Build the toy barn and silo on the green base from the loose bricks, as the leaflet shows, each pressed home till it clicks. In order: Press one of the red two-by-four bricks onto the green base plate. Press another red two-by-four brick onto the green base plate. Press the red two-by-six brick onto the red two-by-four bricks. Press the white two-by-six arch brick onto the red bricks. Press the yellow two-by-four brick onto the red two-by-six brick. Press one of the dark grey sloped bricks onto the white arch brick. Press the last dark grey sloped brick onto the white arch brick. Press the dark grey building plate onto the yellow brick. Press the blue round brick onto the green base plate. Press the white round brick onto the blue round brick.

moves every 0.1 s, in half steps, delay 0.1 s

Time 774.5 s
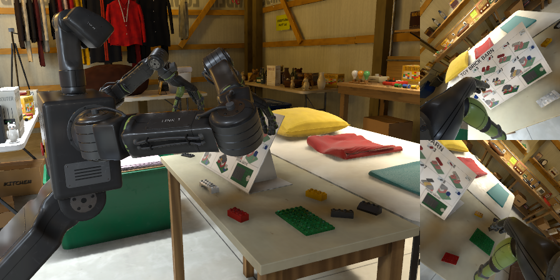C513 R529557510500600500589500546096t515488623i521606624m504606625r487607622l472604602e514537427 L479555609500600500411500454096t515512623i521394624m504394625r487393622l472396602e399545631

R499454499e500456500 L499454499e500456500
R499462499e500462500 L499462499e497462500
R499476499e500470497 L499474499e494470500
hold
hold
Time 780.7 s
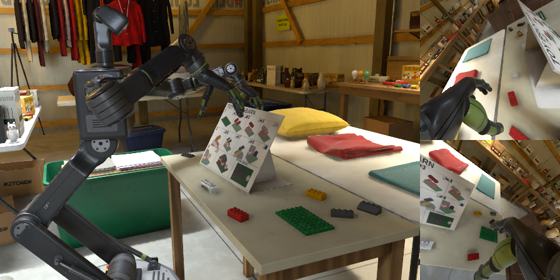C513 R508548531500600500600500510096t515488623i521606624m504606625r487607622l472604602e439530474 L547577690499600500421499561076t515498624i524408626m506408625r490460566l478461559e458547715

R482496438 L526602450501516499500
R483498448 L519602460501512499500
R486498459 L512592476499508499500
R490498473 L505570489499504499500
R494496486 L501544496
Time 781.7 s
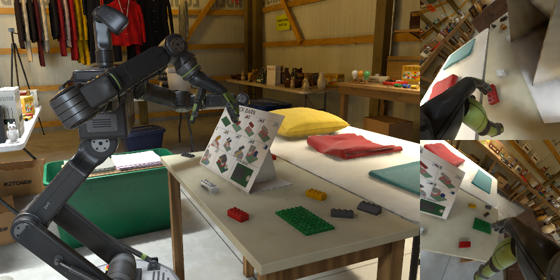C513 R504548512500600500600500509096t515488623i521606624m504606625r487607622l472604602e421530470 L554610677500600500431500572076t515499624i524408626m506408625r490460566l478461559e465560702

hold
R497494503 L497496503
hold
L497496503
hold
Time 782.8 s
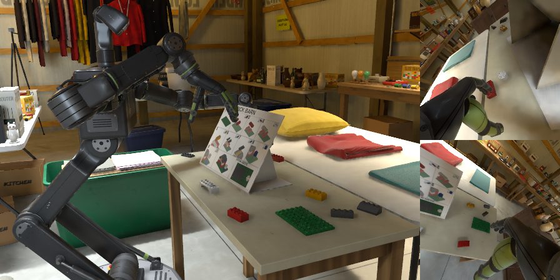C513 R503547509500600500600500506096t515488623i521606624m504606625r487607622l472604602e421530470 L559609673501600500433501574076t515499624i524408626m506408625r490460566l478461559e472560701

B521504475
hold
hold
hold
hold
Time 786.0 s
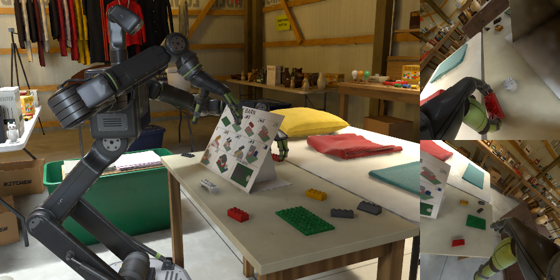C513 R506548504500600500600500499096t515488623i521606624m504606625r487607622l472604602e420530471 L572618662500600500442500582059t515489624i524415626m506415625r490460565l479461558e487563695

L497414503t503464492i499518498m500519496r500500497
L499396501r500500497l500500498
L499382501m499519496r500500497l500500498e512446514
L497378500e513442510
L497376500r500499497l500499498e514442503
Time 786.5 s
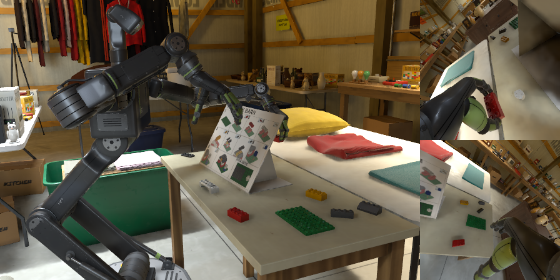C513 R506548505500600500600500499096t515488623i521606624m504606625r487607622l472604602e420530471 L572594662500600500442500582058t515488624i524416625m507416625r490460560l479461555e488554700

L497374503e517436497
L497378503
L497394500r499499498l500499498
L497422500
L497458500
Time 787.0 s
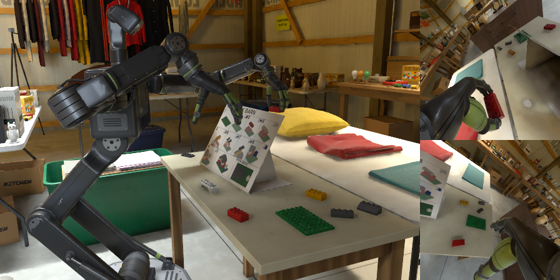C513 R506548505500600500600500499096t515488623i521606624m504606625r487607622l472604602e420530471 L572562662500600500442500581058t515488624i524416625m506416625r490459557l479459552e492538699

L499486501r500498499l500499500
L499498504
L497498503
hold
hold
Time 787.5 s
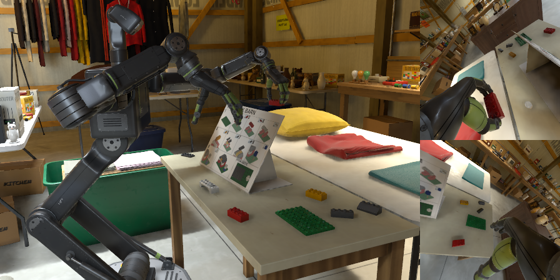C513 R506548505500600500600500499096t515488623i521606624m504606625r487607622l472604602e420530471 L572556662500600500442500582058t515488624i524416625m506416625r490457556l478458551e492535698

B502495501
B504486503
B507476505
B511467507
B514459508
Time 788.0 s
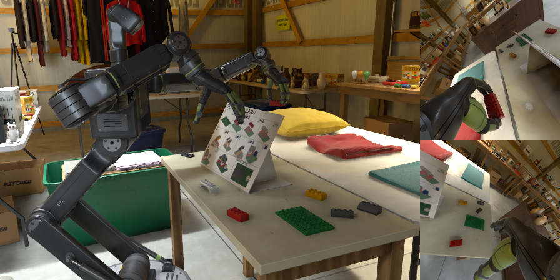C513 R508547501500600500600500500096t515488623i521606624m504606625r487607622l472604602e423530466 L573557659500600499441501581058t515488624i524416625m506416625r490457556l478458551e493535693

B515453510
B517446511
B519442512
B520440513
B519440513
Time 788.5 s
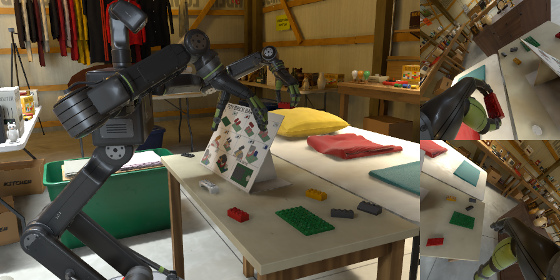C513 R521548477500600500600500503096t515488623i521606624m504606625r487607622l472604602e437530440 L579557637500600500438500579058t515488624i524416625m506416625r490457556l478458551e499535669

B519440513
B519442512
B518446511
B516451510
B513458509
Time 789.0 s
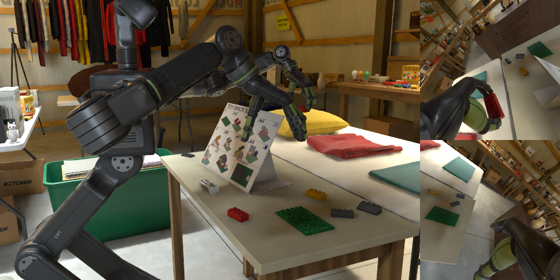C513 R537548450500600500600500508096t515488623i521606624m504606625r487607622l472604602e455530409 L588556612500600500435500576058t515488624i524416625m506416625r490457556l478458551e506535641

B511466507
B508475505
B505484503
hold
hold
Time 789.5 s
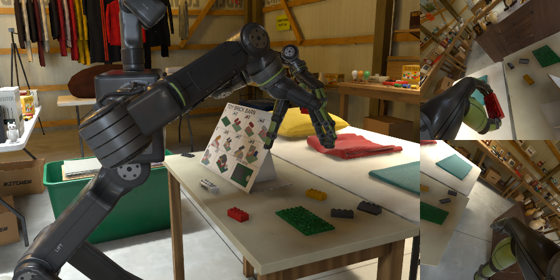C513 R546548436500600500599500510096t515488623i521606624m504606625r487607622l472604602e465530393 L594557600500600500433500574058t515488624i524416625m506416625r490457556l478458551e510535627

hold
hold
hold
hold
hold
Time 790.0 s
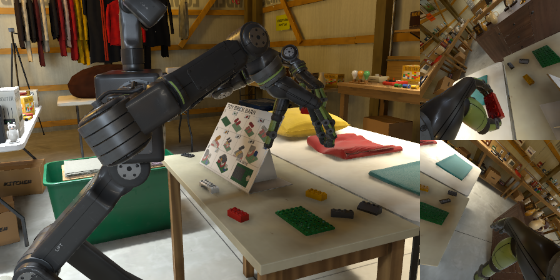C513 R546548436500600500599500510096t515488623i521606624m504606625r487607622l472604602e465530393 L593557600500600500433500574058t515488624i524416625m506416625r490457556l478458551e510535627

hold
hold
L495498476500490500500
L490500446500478500500
L486504423500470500500
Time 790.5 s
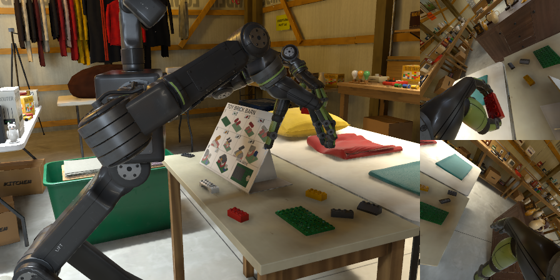C513 R546548436500600500599500510096t515488623i521606624m504606625r487607622l472604602e465530393 L593556598500600500430500572058t515488624i524416625m506416625r490457556l478458551e510535627

L482510406500462500500
L477514392500456500500
L471522389500454500500
L465528389497452500500
L462534392497452500500
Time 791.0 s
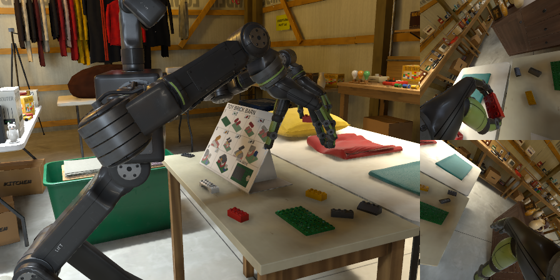C513 R546548436500600500599500510096t515488623i521606624m504606625r487607622l472604602e465530393 L588560572500600501410500543058t515488624i524416625m506416625r490457556l478458551e511540625

L458542399499454501500e529512447
L456548402500454500500e531512436
L454554409500456500500e528520430
L451562412499458501500
L450570419499462501500
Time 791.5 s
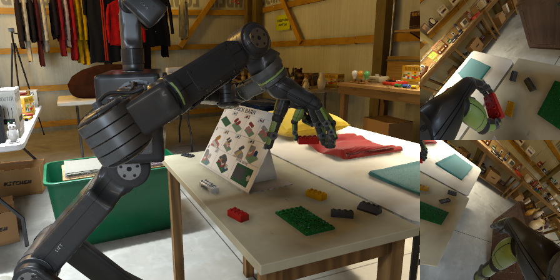C513 R546548436500600500599500510096t515488623i521606624m504606625r487607622l472604602e465530393 L577573543500600500400500501058t515488624i524416625m506416625r490457556l478458551e518545610

L452578426500464500500
L456586436500468500500
L459596444500472500500
L468600461500480500500e490550449
L478594476500486500500e487544465
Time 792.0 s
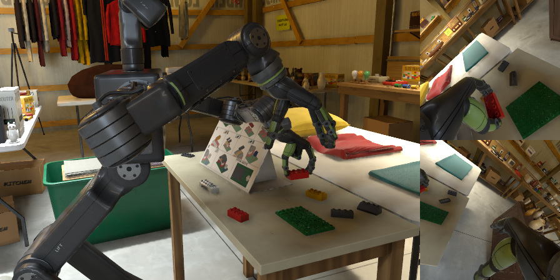C513 R546548436500600500599500510096t515488623i521606624m504606625r487607622l472604602e465530393 L565596524500600500405500469058t515488624i524416625m506416625r490457556l478458551e520558590

L488574489e487536479
L494552494e490524490
L497526500
hold
hold
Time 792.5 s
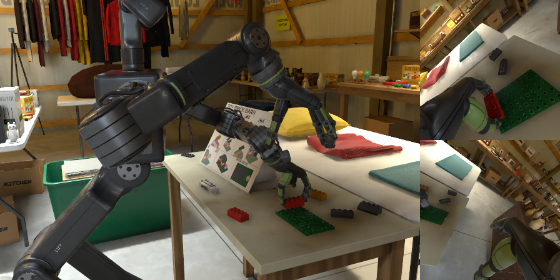C513 R546548436500600500599500510096t515488623i521606624m504606625r487607622l472604602e465530393 L562614520500600500407500463058t515488624i524416625m506416625r490457556l478458551e517566585

hold
L494504503
L490510502497500500500
L492512500
L496510502
L497510500t504464491i498518498
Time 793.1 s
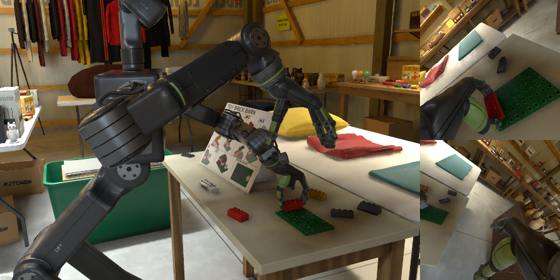C513 R546548436500600500599500510096t515488623i521606624m504606625r487607622l472604602e465530393 L561616520500600499407499463058t515488624i524416625m506416625r490457556l478458551e516568586

L499506501
L499502501
hold
hold
L499510501
L499518501
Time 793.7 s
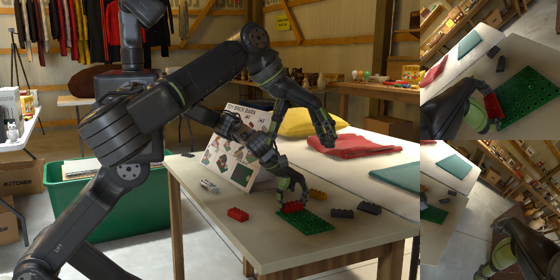C513 R546548436500600500599500510096t515488623i521606624m504606625r487607622l472604602e465530393 L561617520500600499407500464057t515488624i523416625m506416625r490457556l478458551e516568586

L497524503
L497530503
L497532503t503464491
L497534503
hold
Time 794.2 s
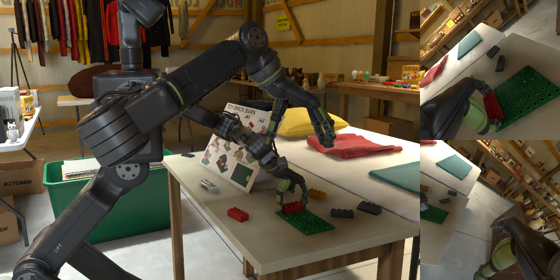C513 R546548436500600500599500510096t515488623i521606624m504606625r487607622l472604602e465530393 L561619520501600499407501464057t514489624i523416625m506417625r490457556l478458551e515569585

L497532503
hold
hold
L497514503t502472495i500513499m500513498
L497500503t501490500i500504500m500505500
L497498503t500501500i500499500m500499500
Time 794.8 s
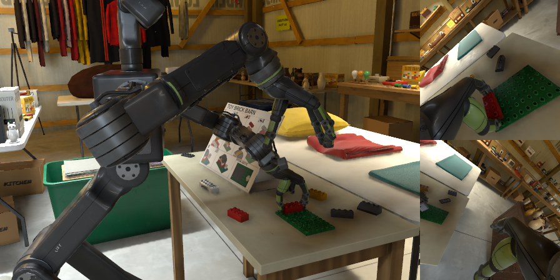C513 R546548436500600500599500510096t515488623i521606624m504606625r487607622l472604602e465530393 L561619520501600499407501463058t514489624i523416625m506417624r490457556l478458551e515570585

L497498503t500503500i500497500m500497500
L496494502t500504500i500495500m500495500
L496488502t500510500i500491500m500491500r500502504l501502503
L499470501t500507500i500494500m500494500r500501504l500501503e508482500
L496458502500504500500t501503500i500499500m501499500r500502507l501502505e511476505
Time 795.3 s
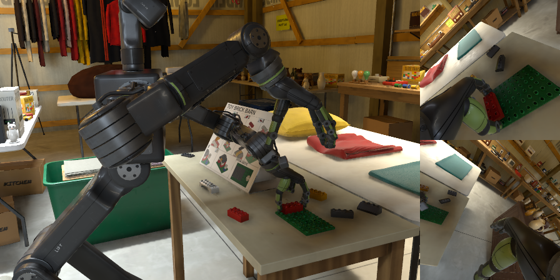C513 R546548436500600500599500510096t515488623i521606624m504606625r487607622l472604602e465530393 L561618520500600499407499463070t514495624i523410625m506411625r490457557l478459552e516569586

L486460500500526500500t501499500r500500504l500501503e509478525
L474470498500550500500r500500503e504482545
L467480499500562500500t500499500r500500502l500500502e498484554
L467486499500566500500r500500502e496484557
L466492498500566500500t500499500r500500502e493486554
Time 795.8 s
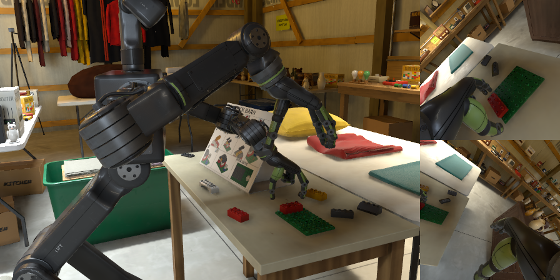C513 R546548436500600500599500510096t515488623i521606624m504606625r487607622l472604602e465530393 L556609519499600499400499494074t515498624i523409625m507409625r490459563l478460557e517564594

L466494498500566500500l500500502e491486550
L467494496500566500500r500501501e492482545
L467494496497566500500r500501501l501500501e492480543
L466496498497564500500
L466496498500564500500
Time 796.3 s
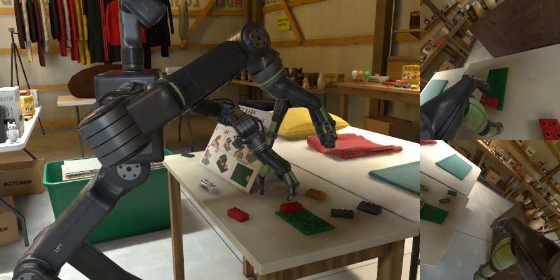C513 R546548436500600500599500510096t515488623i521606624m504606625r487607622l472604602e465530393 L547608518499600500416499554073t515498624i523409625m507409625r490460566l478461559e515559608

L466498498500566500500
L467498496499566501500
L467498499499566501500
L466498498499564499500
L466500498500564500500
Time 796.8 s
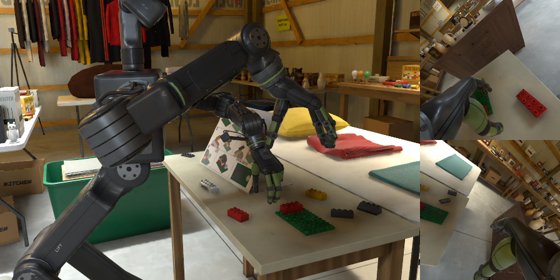C513 R546548436500600500599500510096t515488623i521606624m504606625r487607622l472604602e465530393 L538608517499600500464500593073t515498624i523409625m507409625r490460566l479460559e514553614

L466500498500566500500
L469500498500568500500
L467500496500568500500
L466502498499566501500
L466502498499566501500e512508462
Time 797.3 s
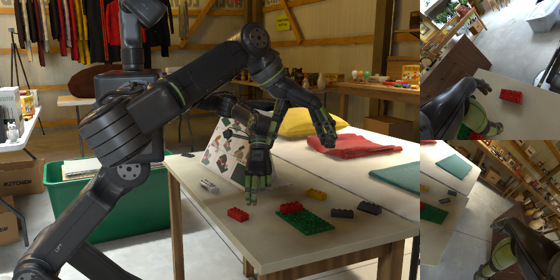C513 R546548436500600500599500510096t515488623i521606624m504606625r487607622l472604602e465530393 L530608516500600500525500597073t515498624i523409625m507409625r490460566l479460559e516553610

L466506498500566500500e513504457
L467506496499564499500e512506456
L472512498500554500500e509508459
L479512499500540500500
L487508502500522500500
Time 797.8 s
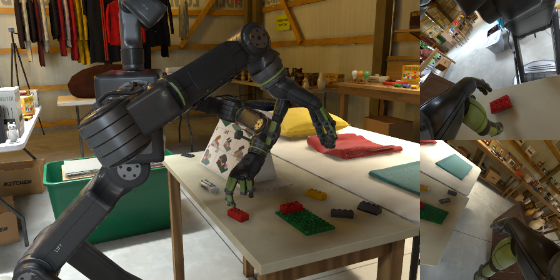C513 R546548436500600500599500510096t515488623i521606624m504606625r487607622l472604602e465530393 L521610515500600500574501567073t515498624i523409625m507409625r490460566l479460559e519556599

hold
hold
hold
L496504499501502499500t500492500i501506500m500506500
L493510496t500486500i501512500m500512500
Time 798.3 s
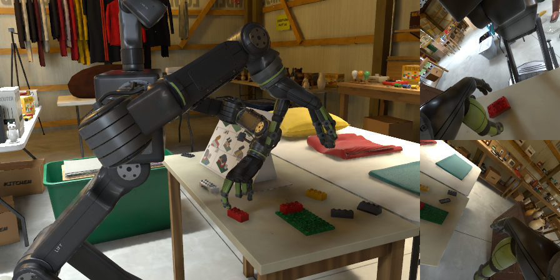C513 R546548436500600500599500510096t515488623i521606624m504606625r487607622l472604602e465530393 L520612515499600500581501559073t515497624i523409625m507410625r490460566l479460559e519556597

L494522497t500487500i500512500m500512500
L497530500t500495500i500502500m500502500
L497526503t501486498i499506499m500506499r500500498l500500498
L499518501t500499500i500502500m500501500r499500500l500501500
Lt501487498i499509499m500509499r500500499l500500499
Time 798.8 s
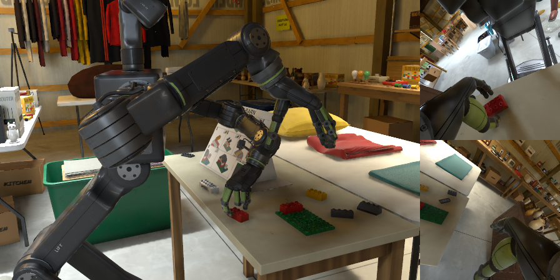C513 R546548436500600500599500510096t515488623i521606624m504606625r487607622l472604602e465530393 L519618514500600500581500558042t516479623i523422625m507422624r490460565l479460558e519559596

Lt499503501i500499501m500499501r500500501l500500501
L499498501t499504501i500499501m500500501l500500501
hold
Lt500497500i500506500m500505500
L497500503t500495500
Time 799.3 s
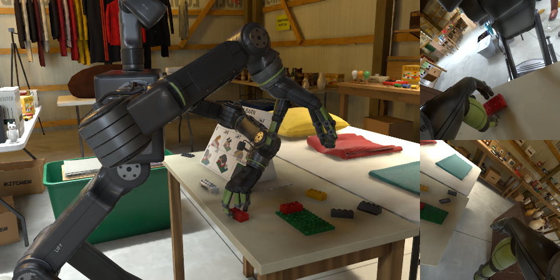C513 R546548436500600500599500510096t515488623i521606624m504606625r487607622l472604602e465530393 L519619514500600500581500558043t515481624i523423626m507424625r490460566l479461560e518560595

L497502503i500507500m500505500
L499502501t500496500i500506500m500505500
Lt500496500i500506500m500505500
Lt500499500i500502499m500505500
Lt500495499i500505499m500502499
